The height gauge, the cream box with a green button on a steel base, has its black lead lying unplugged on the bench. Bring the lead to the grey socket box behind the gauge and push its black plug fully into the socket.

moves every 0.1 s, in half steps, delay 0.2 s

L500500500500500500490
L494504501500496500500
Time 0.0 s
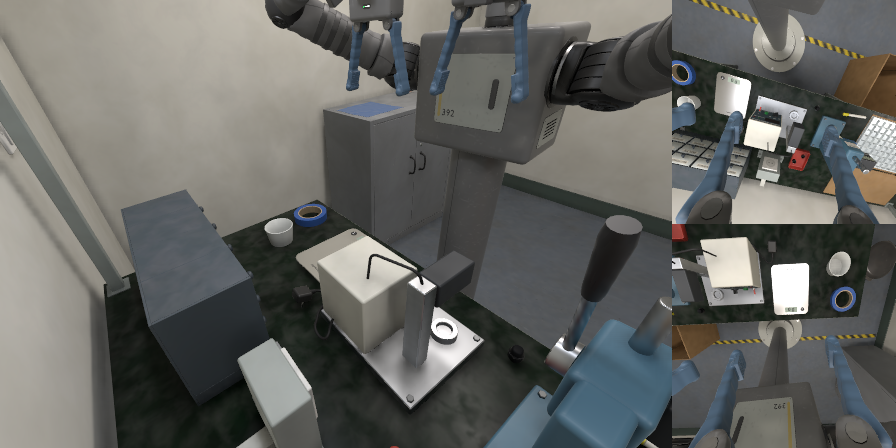C533 R518532425500600500433500574124e467487489 L554530386500600500568500426124e606493326

L484512504500488500479
L465526507501472502500
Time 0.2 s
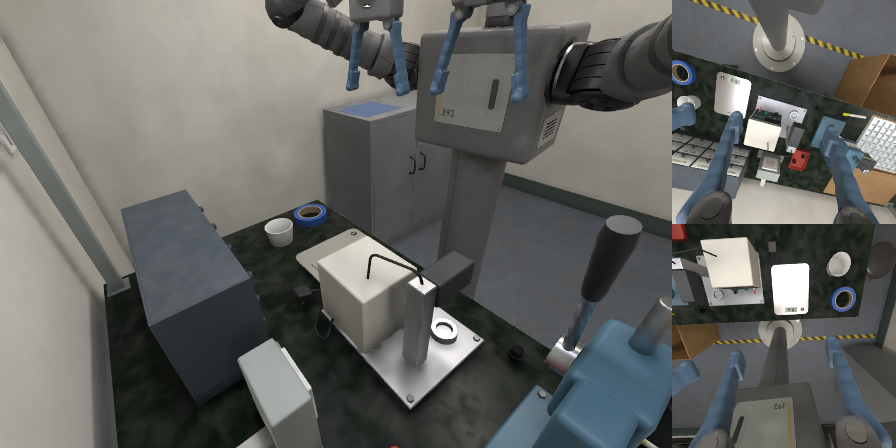C533 R518532425500600500433500574124e467487489 L554530386500600500568500426123e606493326

L442542510501452502490
L417560514500432504500
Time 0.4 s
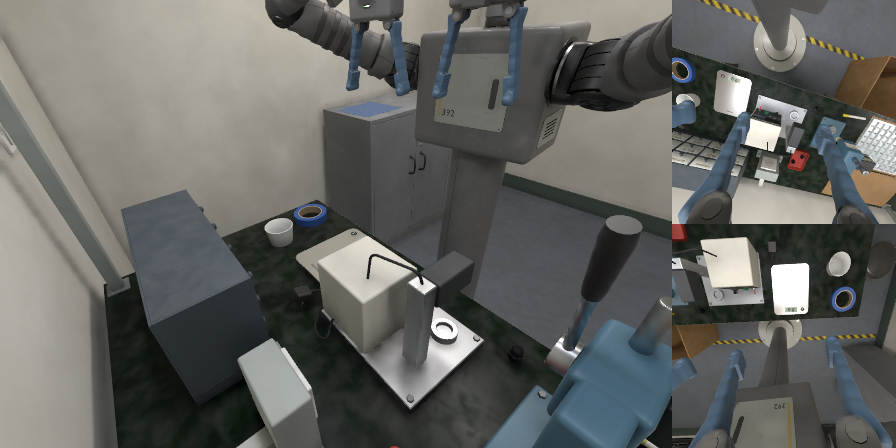C533 R518532425500600500433500574124e467487489 L553531386500600500570500429103e605493327

L397576518500416504489
L384586520501406506500
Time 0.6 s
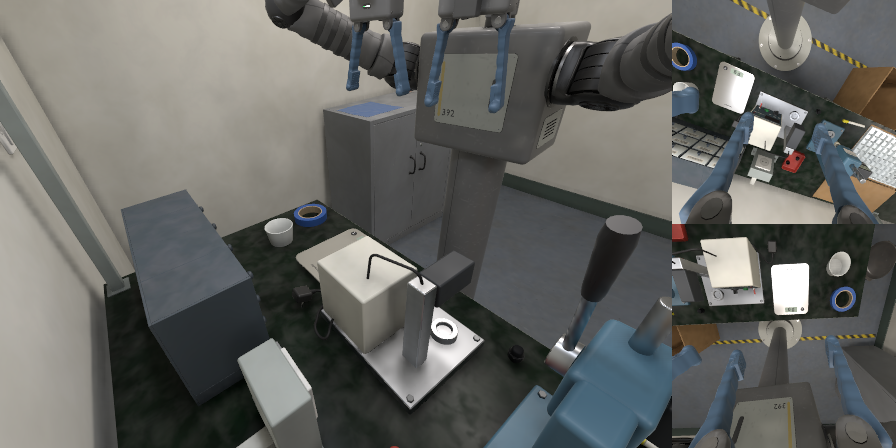C533 R518532425500600500433500574124e467487489 L548534387499600500579501439093e602495327

L378590521501400506490e399574524
L373592521502396508500
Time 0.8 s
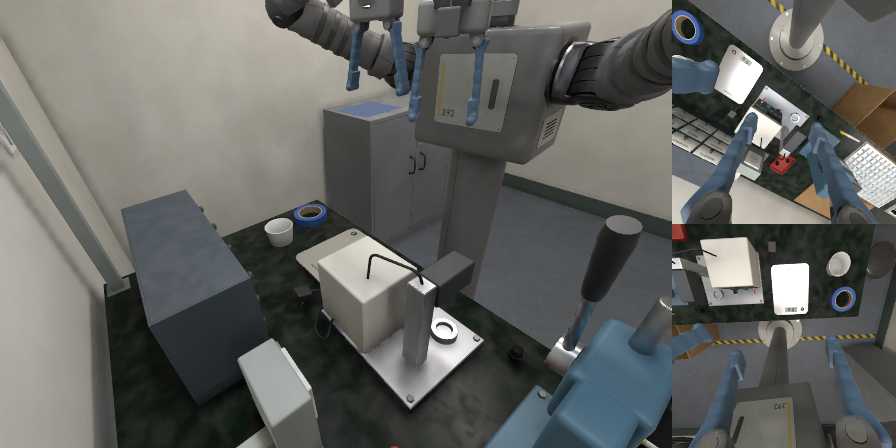C533 R518532425500600500433500574124e467487489 L540540388499600500591501459082e595498328

L372594522502396508492
L368598520501390506500
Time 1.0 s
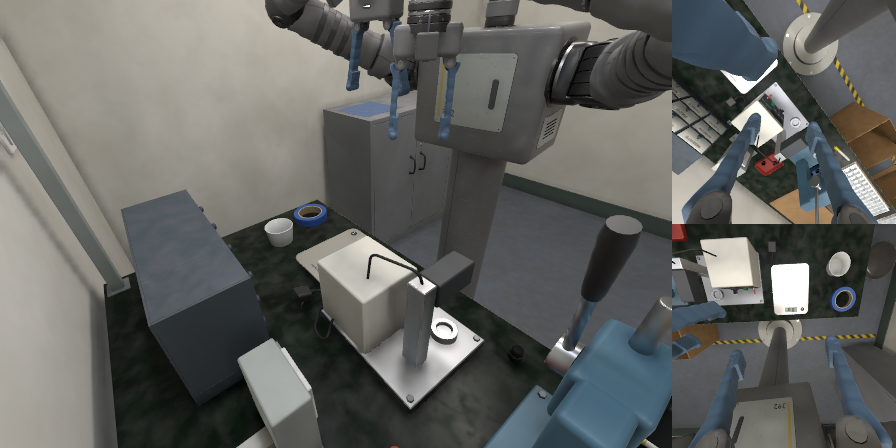C533 R518532425500600500433500574124e468487489 L530547390497600500599502485072e587503329

L365612519498382488500
L368622520492380472500e361542593
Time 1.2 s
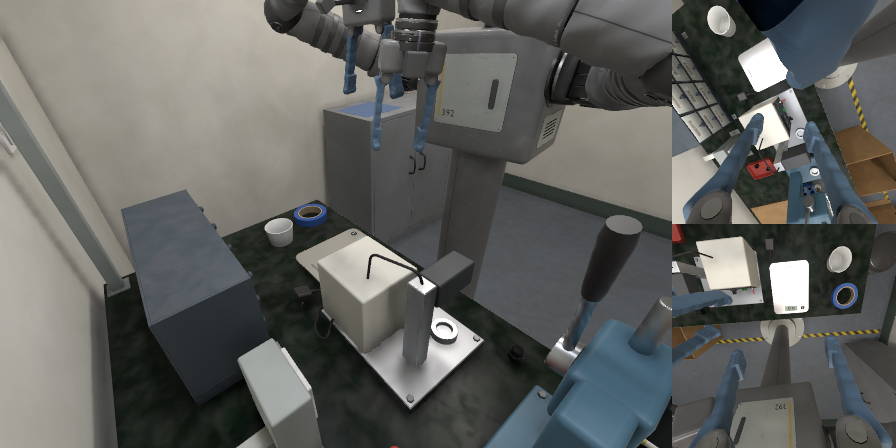C533 R515533426505600500436504577123e466490491 L521552391484599505599515507064e583511329

L378606517492386481500e384544588
L392602500495388496500e420566567
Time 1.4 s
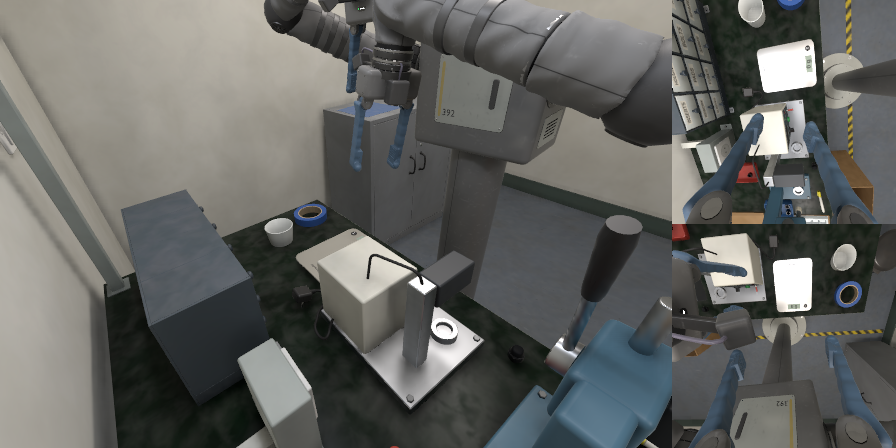C533 R518532425504600499434503575124e466490490 L510562393487599504592510538064e578520331

L400604487499392503500e446576551
L408606476502394508500e465572537
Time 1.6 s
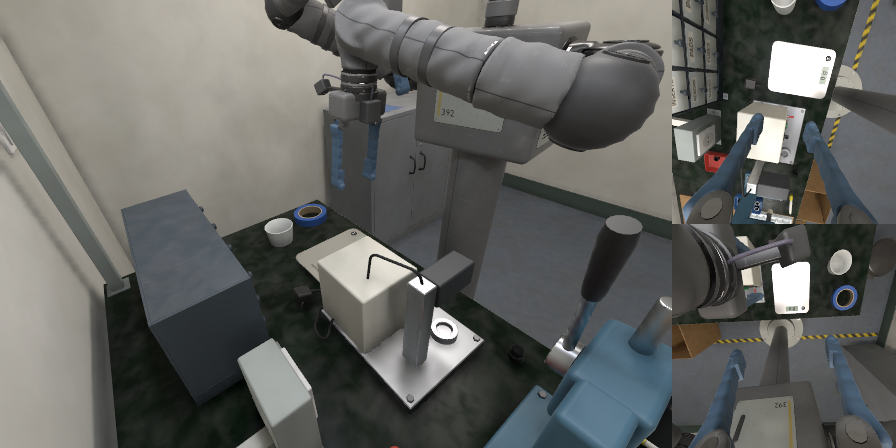C533 R518532425501600500433501574124e467488489 L500570394492600499577507563064e567523338

L413610467504394512500e478562527
L417612462506396515500e484558524
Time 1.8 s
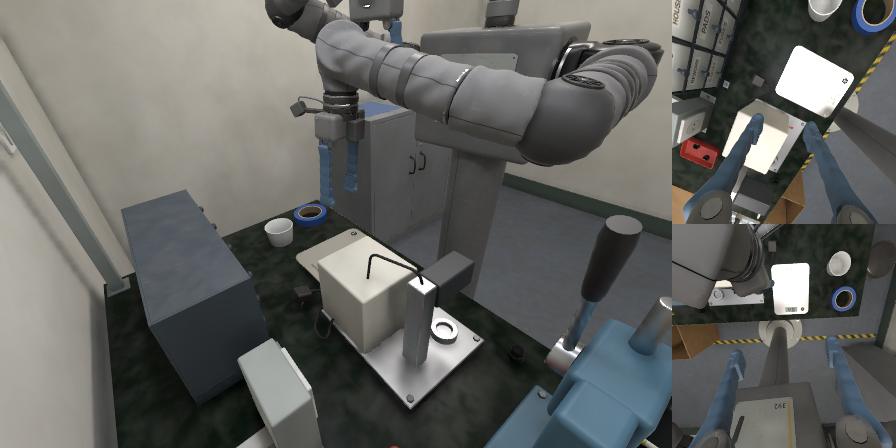C533 R518532425500600500433500574124e467487489 L493578393492600497555507583064e562529342

L418612460506396515500e484554524
L423612461506400515500e484550526
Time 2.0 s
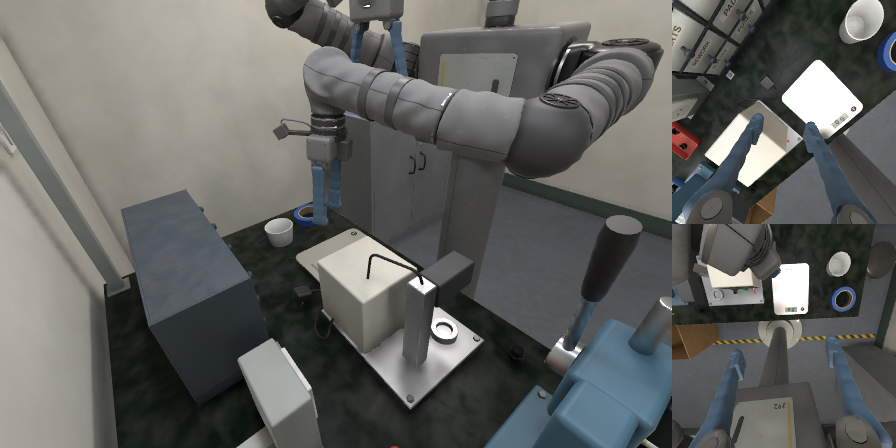C533 R518532425500600500433500574124e468487489 L486587390490599495529507595064e560535345

L429612460506404515500e485546528
L445606464505414513500e488544524
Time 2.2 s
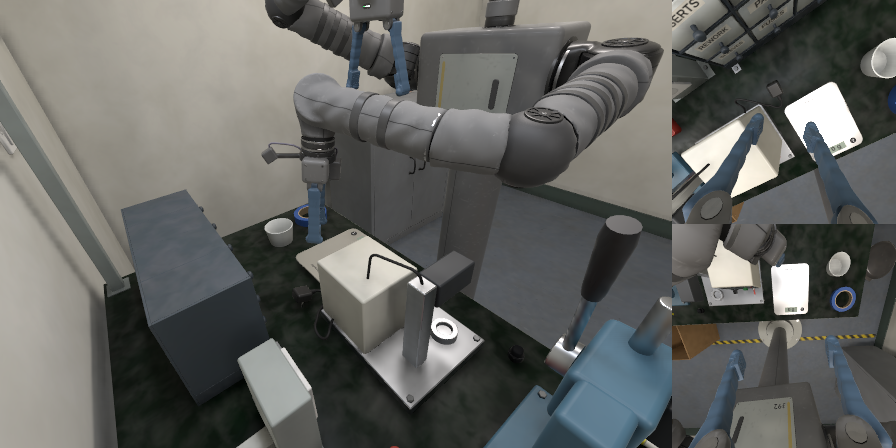C533 R518532425500600500433500574124e468487489 L479595387488599494501506600064e558539347

L461598469504428512500e492536520
L478578475502448508500e498528513
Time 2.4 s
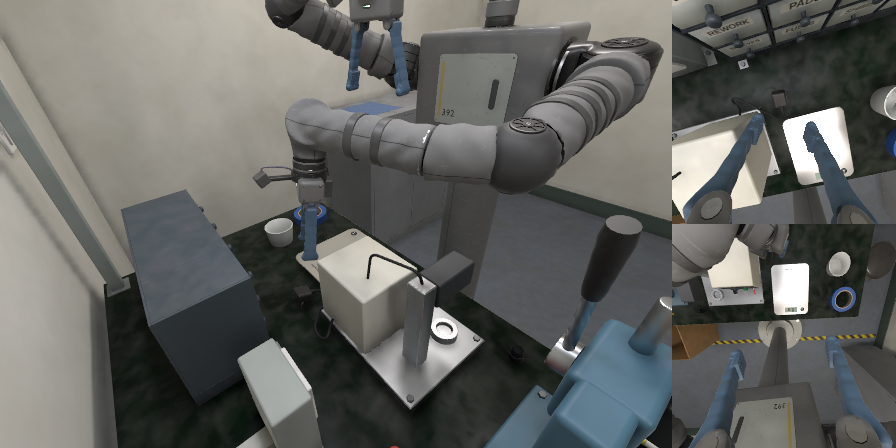C533 R518532425500600500433500574124e468487489 L474604384487599492475504597064e557542350

L489558483501466506500e501522506
L497536490500482504500
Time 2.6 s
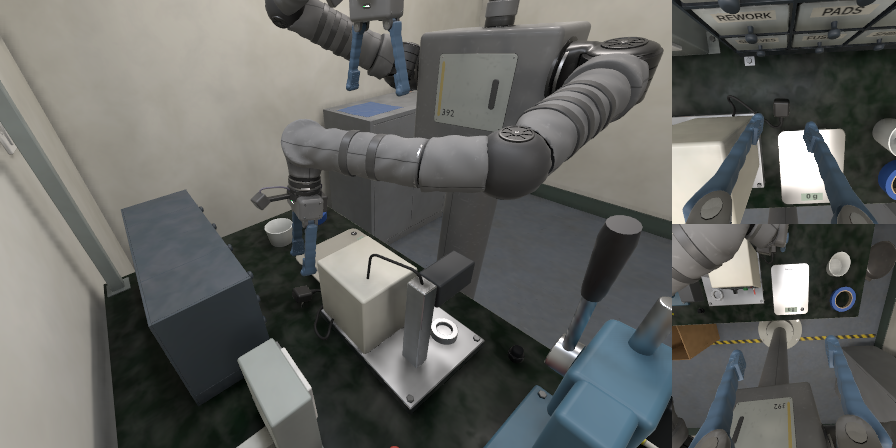C533 R518532425500600500433500574124e468487489 L471612382486599490457502590064e556546352

L500520496499490503500
hold
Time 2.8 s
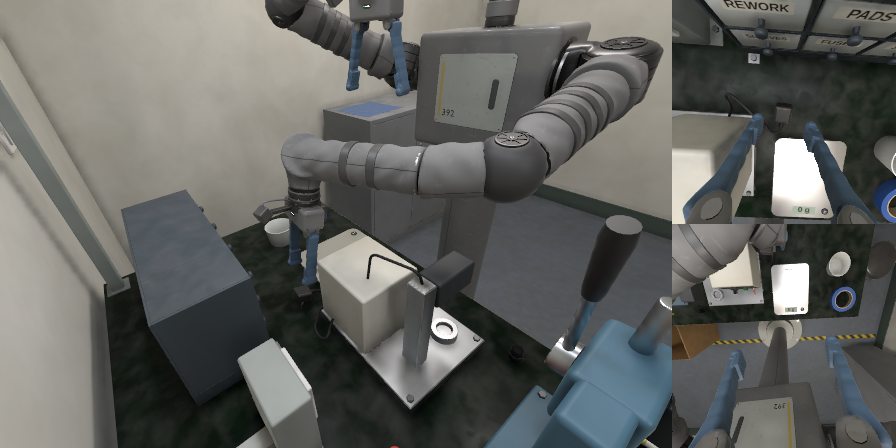C533 R518532425500600500433500574124e467487489 L470616381485598489449502586064e556547353

hold
hold
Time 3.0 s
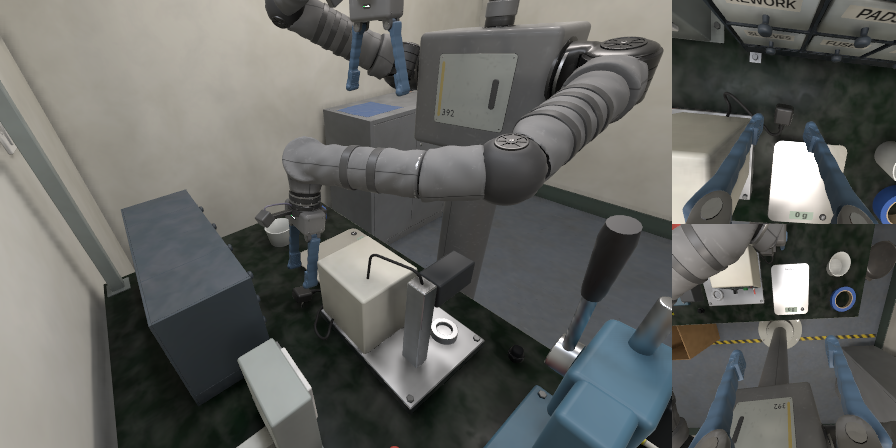C533 R518532425500600500433500574124e467487489 L470618381485598489447501585064e556548353

L499502498500500500490
L499506498
L499514498500500500489
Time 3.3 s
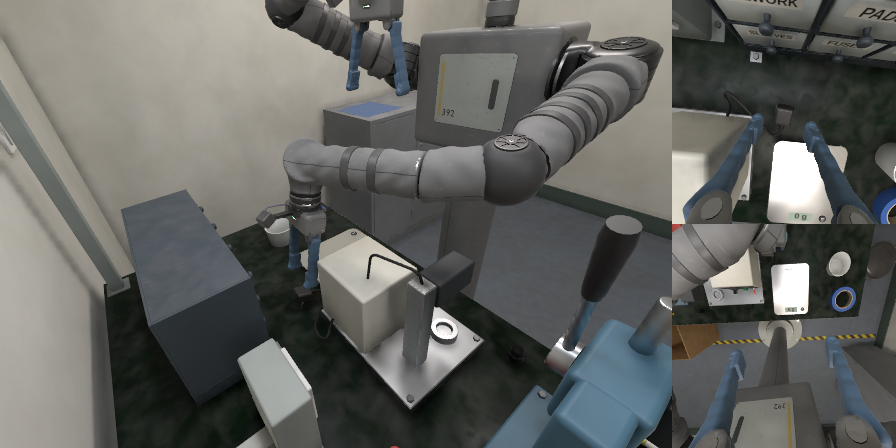C533 R518532425500600500433500574124e467487489 L470618381485598489446502584064e556549353

L496528497
L494542497503502501500
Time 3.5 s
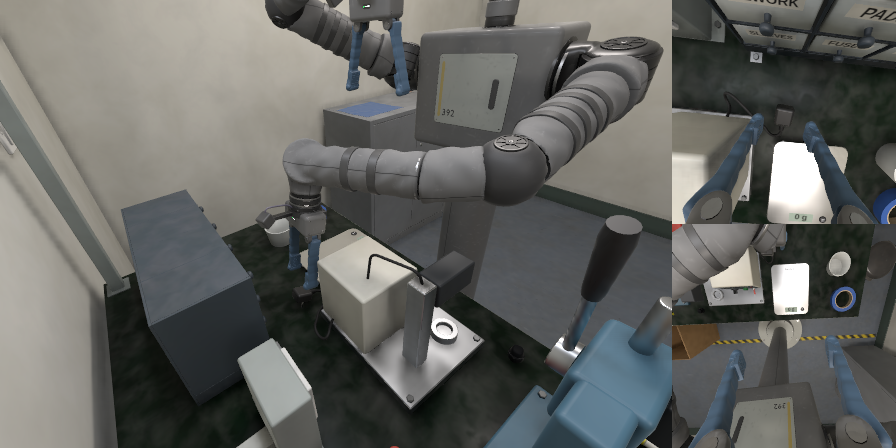C533 R518532425500600500433500574124e467487489 L470619380485598489446501584064e556549353

L493552495
L493554495
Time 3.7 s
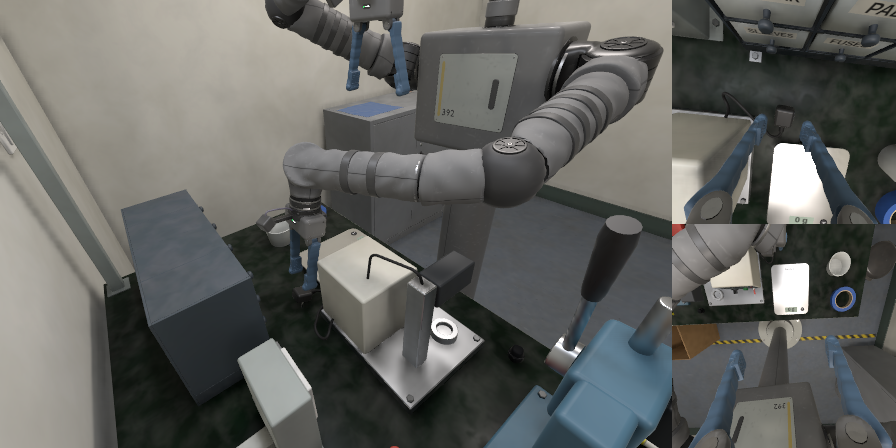C533 R518532425500600500433500574124e467487489 L470621380485598489446501584053e556550353

L495544496
L496532497
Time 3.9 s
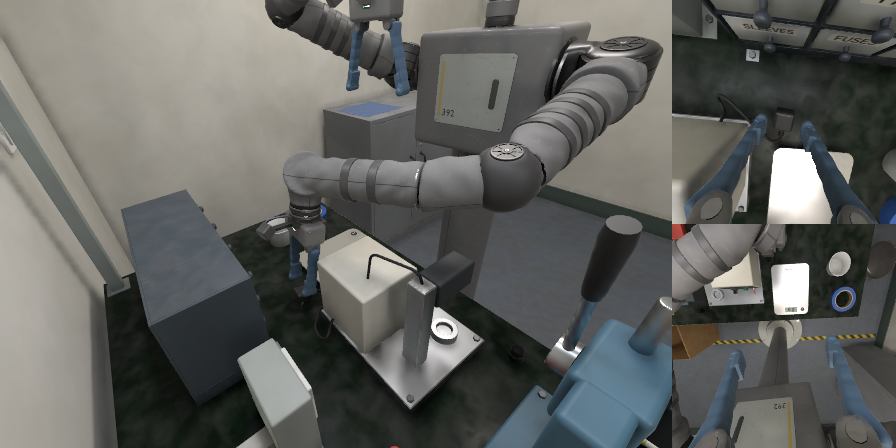C533 R518532425500600500433500574124e467487489 L469625380485598490447501585053e556552354

hold
L499510498
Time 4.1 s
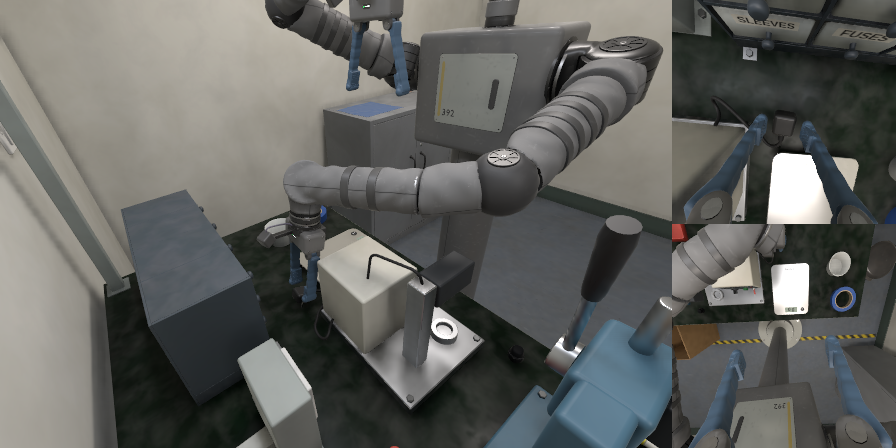C533 R518532425500600500433500574124e467487489 L469629379485598490447500585053e556554355

hold
hold
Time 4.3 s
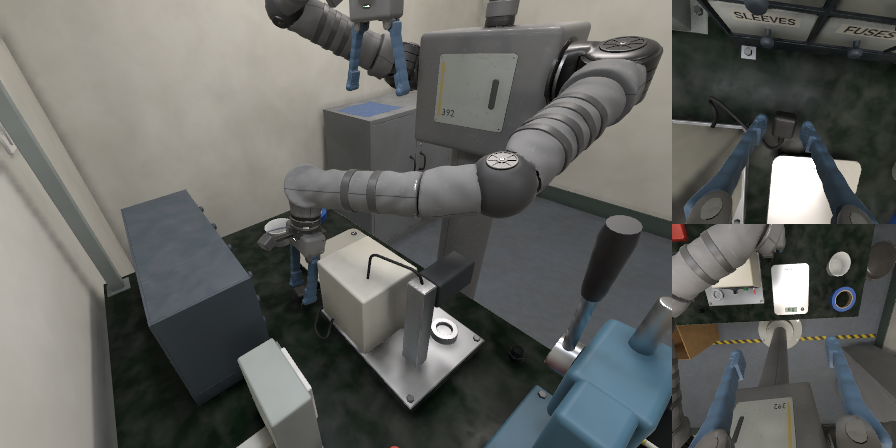C533 R518532425500600500433500574124e467487489 L469630379485598490447500585053e556556355

hold
L500500500500500500460
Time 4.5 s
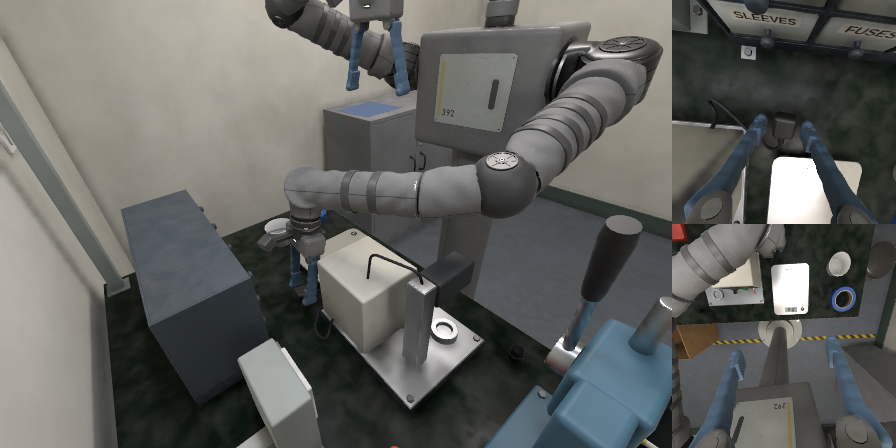C533 R518532425500600500433500574124e467487489 L469630379484598490447500585053e556556355

L500500500500500500460
L500500500500500500460
hold
L500500500500500500460
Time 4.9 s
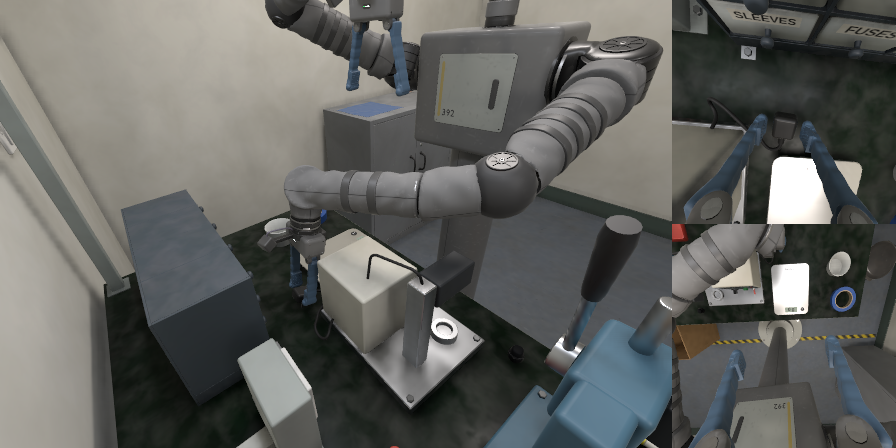C533 R518532425500600500433500574124e467487489 L469630379484598490447500585052e556556355

L500500500500500500490
L500496500500500500490
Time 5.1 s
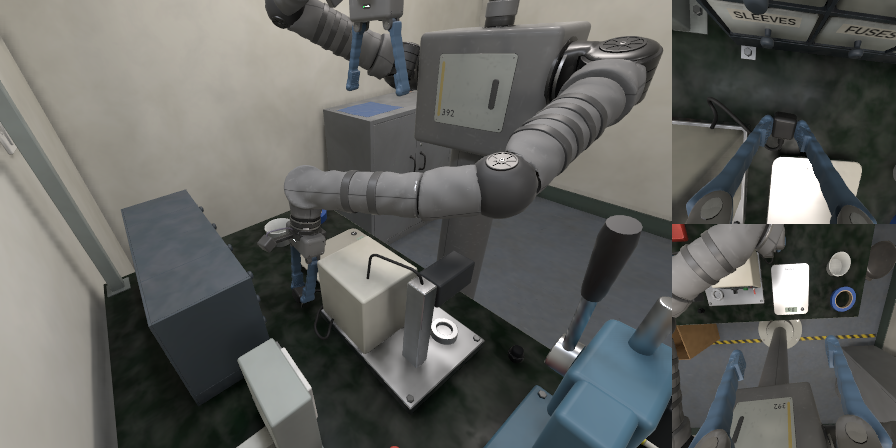C533 R518532425500600500433500574124e467487489 L469630379484598490447500585035e556556355

L500488500500500500490
L499472494498502496500
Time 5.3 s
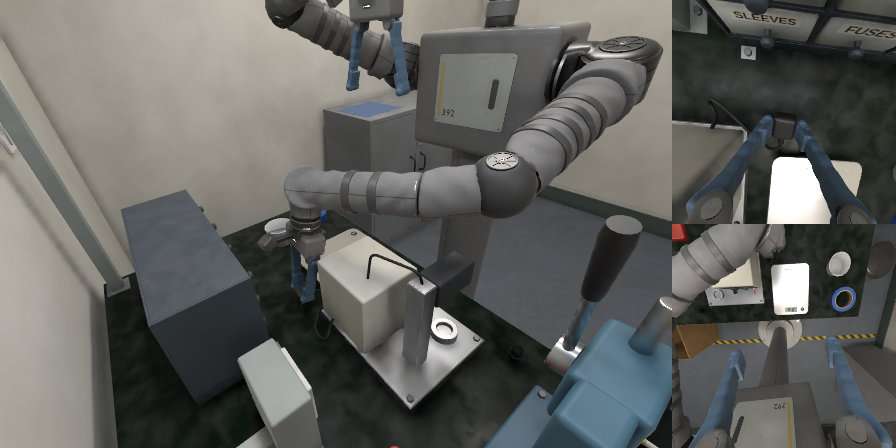C533 R518532425500600500433500574124e467487489 L469630379484598490447500585034e556556355

L500450487495506491500
L499432471493508486500
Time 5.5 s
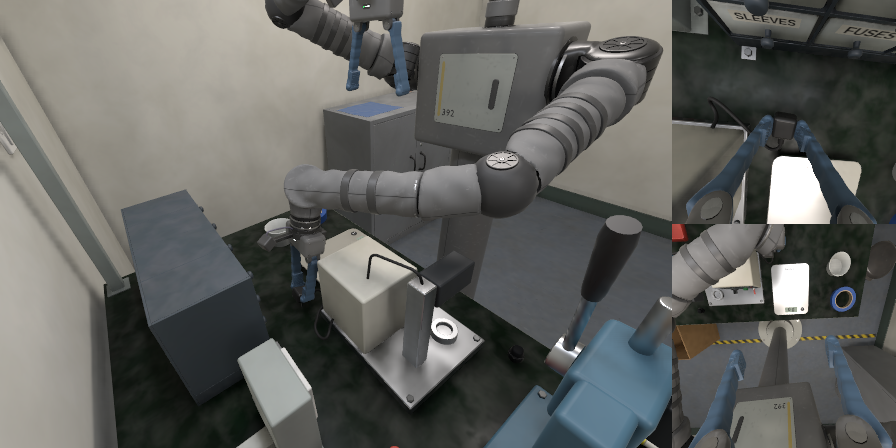C533 R518532425500600500433500574124e467487489 L469630379485598490447500585034e556556355

L501416454489512483500
L501408434488510486500
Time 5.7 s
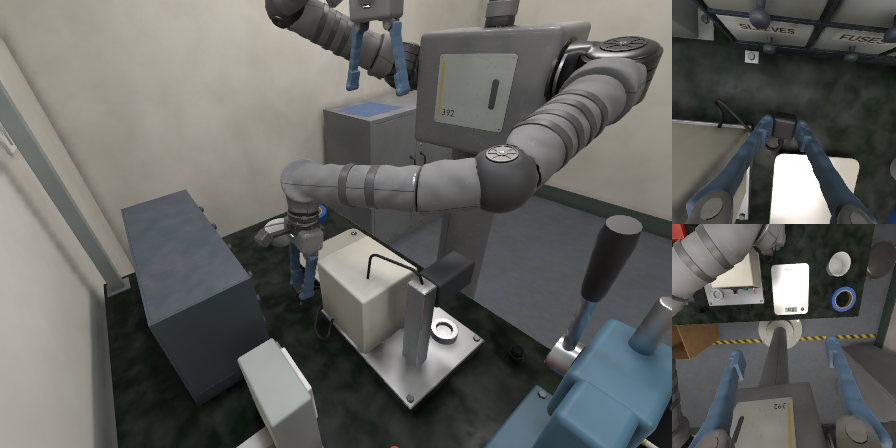C533 R518532425500600500433500574124e467487489 L469626378487598489449503586034e555553355

L504408412488508495500
L505414393489500506500
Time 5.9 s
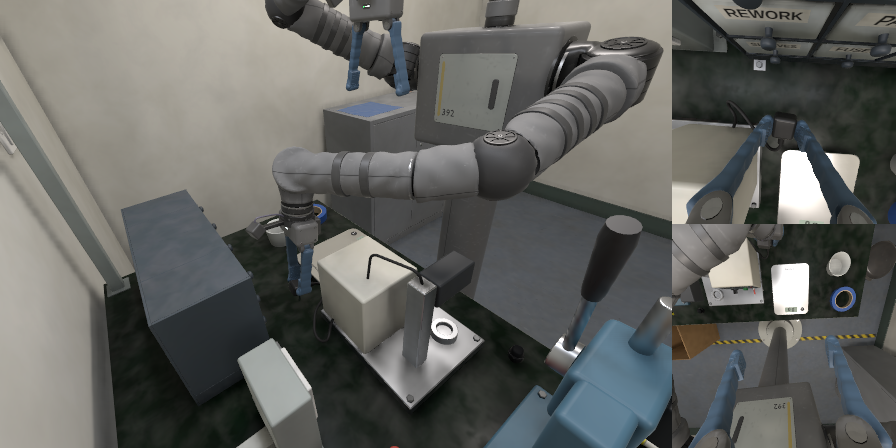C533 R518532425500600500433500574124e467487489 L469619374491599487451507587034e554548355

L508422378491494518500
L512428367492490527500
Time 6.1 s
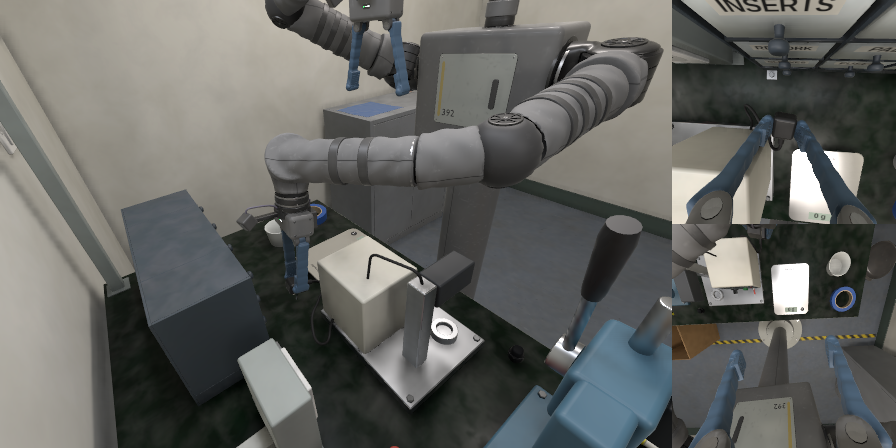C533 R518532425500600500433500574124e467487489 L469612368492598484453510588034e553542354

L512428360492488531500e587490411
L510434364494488532500e585498421
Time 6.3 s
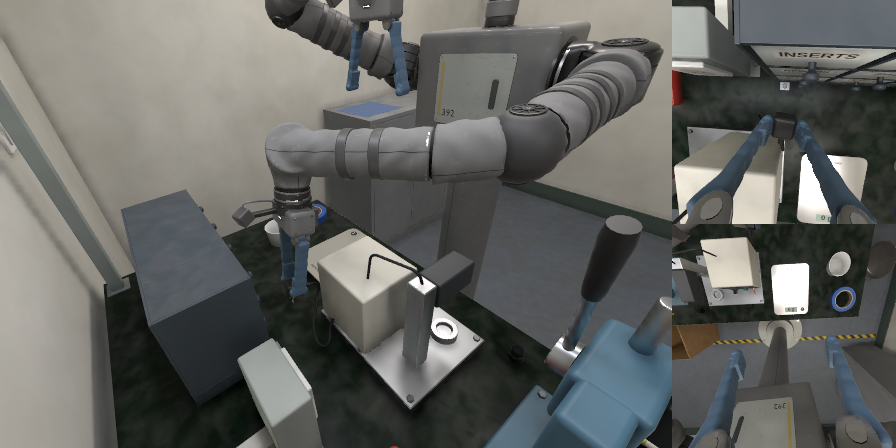C533 R518532425500600500433500574124e467487489 L469606358487597482451510586034e557538349

L503440365496488531500
L498452372496490527507
